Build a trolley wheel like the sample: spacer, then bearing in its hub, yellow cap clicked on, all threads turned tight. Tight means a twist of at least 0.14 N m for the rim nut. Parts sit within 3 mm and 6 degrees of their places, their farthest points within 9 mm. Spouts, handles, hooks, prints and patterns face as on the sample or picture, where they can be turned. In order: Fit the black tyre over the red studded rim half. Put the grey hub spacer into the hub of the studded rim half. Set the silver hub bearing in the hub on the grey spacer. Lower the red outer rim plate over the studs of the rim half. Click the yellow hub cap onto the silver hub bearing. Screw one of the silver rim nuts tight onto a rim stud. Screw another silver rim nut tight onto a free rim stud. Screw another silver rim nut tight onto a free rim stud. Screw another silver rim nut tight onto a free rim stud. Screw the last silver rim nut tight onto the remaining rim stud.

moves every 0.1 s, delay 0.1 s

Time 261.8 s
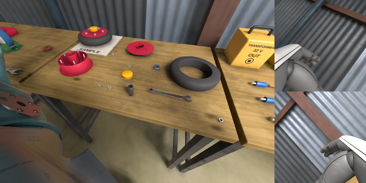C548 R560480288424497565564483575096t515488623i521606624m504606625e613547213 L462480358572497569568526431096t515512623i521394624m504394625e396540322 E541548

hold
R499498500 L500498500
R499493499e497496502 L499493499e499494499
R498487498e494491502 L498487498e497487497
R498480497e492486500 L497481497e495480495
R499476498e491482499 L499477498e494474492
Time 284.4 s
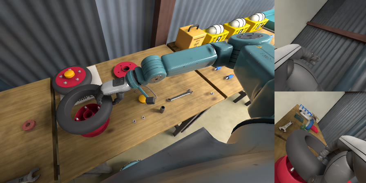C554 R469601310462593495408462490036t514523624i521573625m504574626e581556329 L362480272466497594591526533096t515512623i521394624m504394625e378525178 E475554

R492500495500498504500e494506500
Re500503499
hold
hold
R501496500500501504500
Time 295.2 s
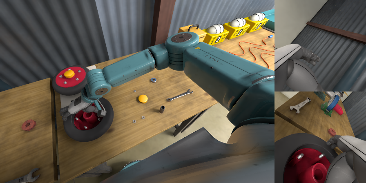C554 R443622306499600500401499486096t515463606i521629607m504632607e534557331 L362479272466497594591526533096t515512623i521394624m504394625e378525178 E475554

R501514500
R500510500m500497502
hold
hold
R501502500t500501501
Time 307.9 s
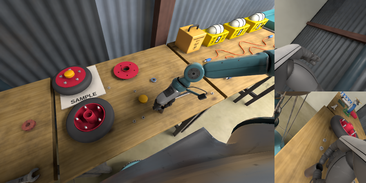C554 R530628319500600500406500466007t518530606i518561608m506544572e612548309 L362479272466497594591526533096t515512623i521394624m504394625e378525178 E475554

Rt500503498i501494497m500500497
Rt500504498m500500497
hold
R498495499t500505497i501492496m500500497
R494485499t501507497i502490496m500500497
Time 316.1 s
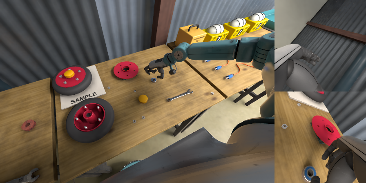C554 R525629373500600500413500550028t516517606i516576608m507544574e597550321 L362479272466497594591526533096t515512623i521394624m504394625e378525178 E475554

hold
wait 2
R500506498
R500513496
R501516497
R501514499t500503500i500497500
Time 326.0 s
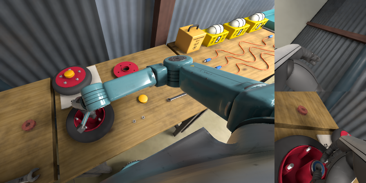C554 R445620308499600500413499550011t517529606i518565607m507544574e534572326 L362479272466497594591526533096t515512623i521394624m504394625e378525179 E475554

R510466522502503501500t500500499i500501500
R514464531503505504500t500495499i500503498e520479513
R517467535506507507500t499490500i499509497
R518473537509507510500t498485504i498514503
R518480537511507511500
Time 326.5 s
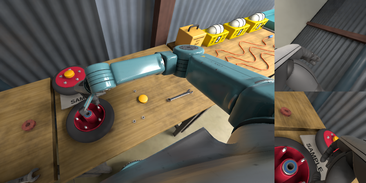C554 R451605320494600505417492556019t517524607i517570608m507544574e542565331 L362479272466497594591526533096t515512623i521394624m504394625e378525178 E475554

R519487538510507512500
R520491542510508513500
R521494546508508512500e537502498
R521498547505507509500e533499497
R521501549501507504500e526495498
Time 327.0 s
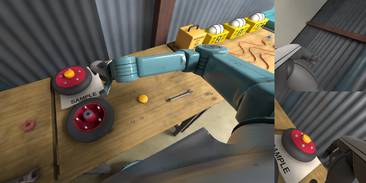C554 R460598342476594524430466563036t515512611i515582612m507544574e561565331 L362479272466497594591526533096t515512623i521394624m504394625e378525178 E475554

R521504550496509500500e517492500
R519507549492509496500
R516511545489508492500
R514515540487507490500
R514519538487507489500
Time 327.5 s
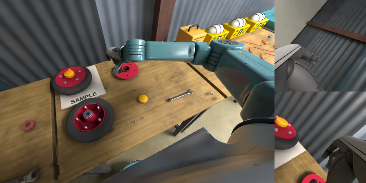C554 R471600366481596519439473575036t515512611i515582612m507544574e568561332 L362479272466497594591526533096t515512623i521394624m504394625e378525178 E475554

R514525538489507490500
R514531538491507491500
R513535534493507493500
R512534529496506496500
R510529522499504498500
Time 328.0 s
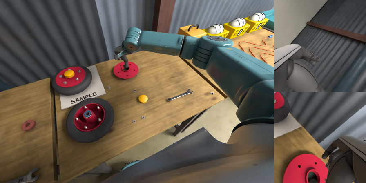C554 R478614385498600501447498585036t515512611i515582612m507544574e558560333 L362479272466497594591526533096t515512623i521394624m504394625e378525178 E475554

R507520515
R503512508
hold
hold
hold
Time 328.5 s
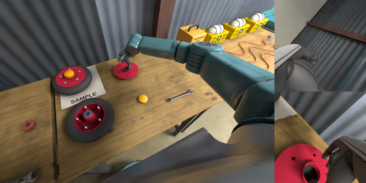C554 R482624392500600500450500586036t515512611i515582612m507544574e555564332 L362479272466497594591526533096t515512623i521394624m504394625e378525178 E475554

hold
R502508499e500500500
R503515499
R503517499
R501515499
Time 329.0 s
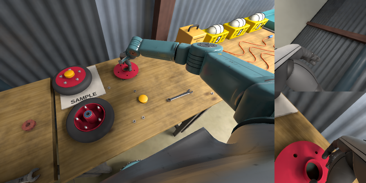C554 R482628392500600500450500586036t515512611i515582612m507544574e555564332 L362479272466497594591526533096t515512623i521394624m504394625e378525178 E475554

R500512499
R500509500
hold
R500506499
hold
Rt500500501
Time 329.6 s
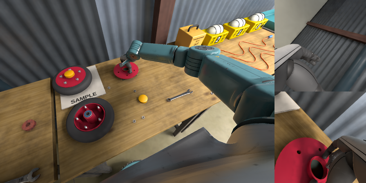C554 R482631392500600501450499586036t515512611i515581611m507544574e554567331 L362479272466497594591526533096t515512623i521394624m504394625e378525179 E475554

hold
Rt501505496i501495496
hold
R500504500i501495497
Rt500499500i500501500
R500501500t501506500i501494499m500500499
Rt501513498i502487497m500500497
Rt502520496i503482494
Rm500500497
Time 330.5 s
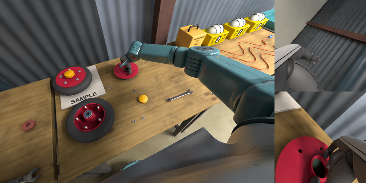C554 R482632391500600500450500586028t516517607i516577608m507544572e554567331 L362479272466497594591526533096t515512623i521394624m504394625e378525178 E475554

Rt502520494i503481493m500500497
Rm500500497
Rm500500497
Rm500500497
hold
R500499500m500500497
R499491497500499500500
R497480493500497500500
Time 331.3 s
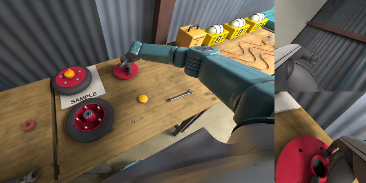C554 R482632391500600500450500586028t516518607i516577608m507544566e554567331 L362479272466497594591526533096t515512623i521394624m504394625e378525178 E475554

R492470485500494501500m500501498
R488466475500492501500
R486469469500489500500
R485473467500486500500e509487503
R484479464500483500500e506489503
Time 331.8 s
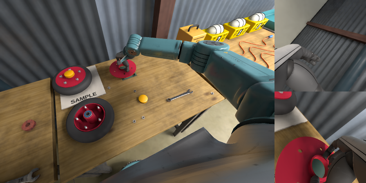C554 R478620382500600500440500580028t517518608i516577608m507545563e559562332 L362479272466497594591526533096t515512623i521394624m504394625e378525178 E475554

R483484461500482500500e504493502
R482488460500483500500e500497501
R482491460499484500500e497498501
R482494459499485500500e495499500
R482496459500485500500e493500500
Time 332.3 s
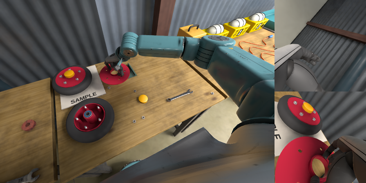C554 R469612362500600501419500559028t517518608i516577608m507545563e561559333 L362479272466497594591526533096t515512623i521394624m504394625e378525178 E475554

R482497459500485500500e491501500
R482499459500486500500e489502500
R482499459499486500500e487502500
R482500459499485500500e486502500
R482500459500485500500e484502499
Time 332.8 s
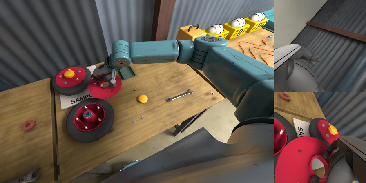C554 R460612341500600500407500536028t517518608i516577608m507545563e556560333 L362480272466497594591526533096t515512623i521394624m504394625e378525178 E475554

R482501459500485500500e483503498
R482502460500486501500e481504498
R483503460499486501500t500519493e480504497
R484504462499488500500e479504496
R485504465500490500500e480504495
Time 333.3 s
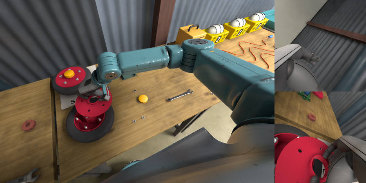C554 R451613320500600500401500510028t517518608i516577608m507545563e546562332 L362479272466497594591526533096t515512623i521394624m504394625e378525178 E475554

R489504474500493500500
R493501483500496500500
R497500492500498500500
hold
hold
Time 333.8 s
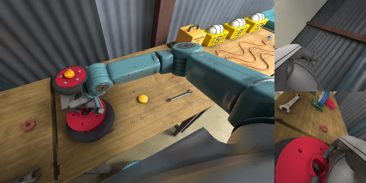C554 R445615308500600500400500498028t516518608i516577608m507545563e539564330 L362480272466497594591526533096t515512623i521394624m504394625e378525178 E475554

hold
R501504501498500500500
R501510501497499500500
R501511500
R501508500
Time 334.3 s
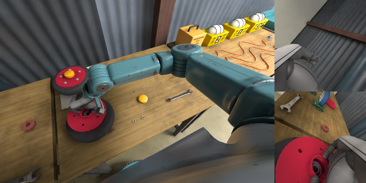C554 R446618308500600498400500498028t516518608i516577608m507545563e540565330 L362480272466497594591526533096t515512623i521394624m504394625e378525178 E475554

R500507500
R500506500
R500504499
hold
hold
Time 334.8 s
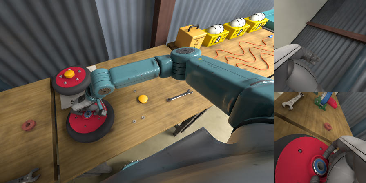C554 R446622308500600498400500497028t516518608i516577608m507545563e540568329 L362480272466497594591526533096t515512623i521394624m504394625e378525178 E475554

hold
R500501500
R500504500
R500506500
R500506500t500514495i503485495
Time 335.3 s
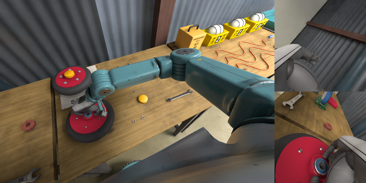C554 R446623308500600498400500497028t516518608i516577608m507545563e540568329 L362480272466497594591526533096t515512623i521394624m504394625e378525178 E475554

R500504500t500505499i501494499
Rt500499500i499500500
Ri499501500
Rt499498501i499502500
Rt500498502i500502502
Rt499496503i499504505
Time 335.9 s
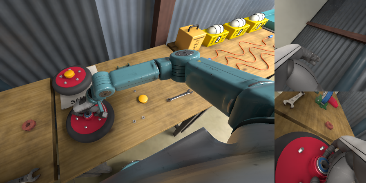C554 R446625308500600498400500497031t516516608i516579608m507545563e540569328 L362480272466497594591526533096t515512623i521394624m504394625e378525178 E475554

Rt499496504i499504505
Rt499495504i499504505
R501504501500500499500t500496504i499505504
Rt500496503
Rt500496503i499505502
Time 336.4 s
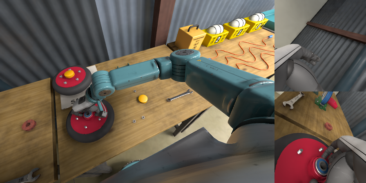C554 R445623308499600498400499497035t515513612i515581614m507545563e540569329 L362480272466497594591526533096t515512623i521394624m504394625e378525179 E475554

Ri500505501
Rt500495501
R503501501i500504500
R503491501t500500499i500498500m500498511
R509477504500502500500t501507498i501491499m500498509
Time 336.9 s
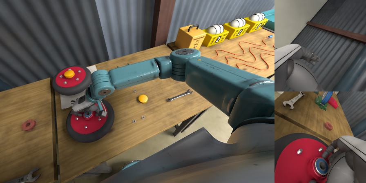C554 R446623308500600498400500497040t515510614i515586615m507545563e540568329 L362480272466497594591526533096t515512623i521394624m504394625e378525178 E475554

R519466509502503502500t501514497i502485498m500499505
R530466513504504505500t501516496i502484496m500500497e536482511
R536473516507506508500t500497500i500503500m500501503
R539481517509507511500t500490500i499510499
R541488517510507513500t499488501
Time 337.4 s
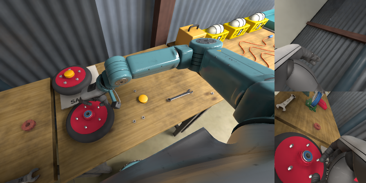C554 R459608314491599506400491504022t516521611i516573613m507543571e553561333 L362479272466497594591526533096t515512623i521394624m504394625e378525178 E475554

R544493518509507512500i499505499
R546496520507507510500
R547501522502507505500
R546506523497507499500
R541511521492508493500
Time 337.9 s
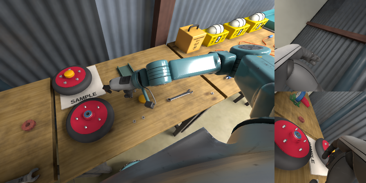C554 R481605325477596518405474515035t515512611i515581612m507544574e585563326 L362479272466497594591526533096t515512623i521394624m504394625e378525178 E475554

R535516519490507489500
R531522518489507488500e511487497
R531529518490507489500
R529533516492506491500
R525534513495504494500
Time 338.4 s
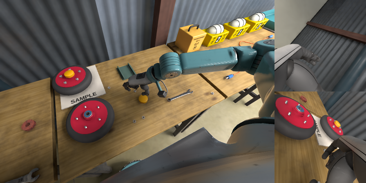C554 R500616334496600503405495530035t515512611i515581612m507544574e596556321 L362479272466497594591526533096t515512623i521394624m504394625e378525178 E475554

R519529509497503497500
R513521506
R507512503500501499500
R503505502
hold
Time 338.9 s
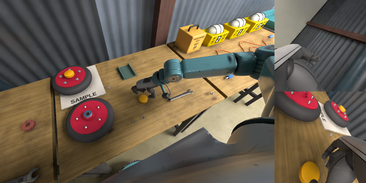C554 R508627337500600500406500534035t515512611i515581612m507544574e599558319 L362479272466497594591526533096t515512623i521394624m504394625e378525178 E475554

hold
R499508499
R499516499
R500518499
R500516500t501503496i501497496
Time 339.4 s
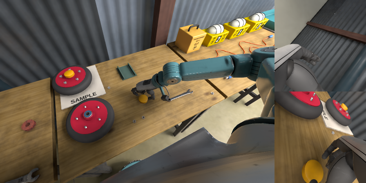C554 R508632337500600500406501534035t515512611i515581612m507544574e598560319 L362479272466497594591526533096t515512623i521394624m504394625e378525178 E475554

R500512500t501505495i501495495
R500509500i501495496
R500505500t501505498i501496499
Rt500502500i500498500
Rt500508499i501491498m500500497
